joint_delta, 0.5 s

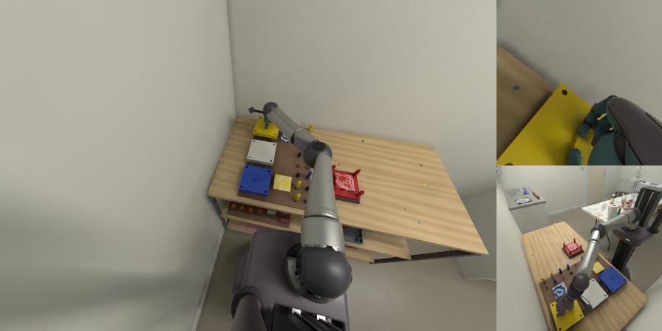R joints 0 93 78 35 72 -53 -133, 808 216 64, 0 0 -100, 100 -1 0, 9, tips 19 29 108, 18 60 109, 6 45 63, -10 43 57, -21 41 51. Torso joints 729. Base. Camera 13 169 802, 54 11 -84, 21 -98 0

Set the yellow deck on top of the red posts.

R511484502520504486503491t499507495i502487493m500500500r500500501l500500500
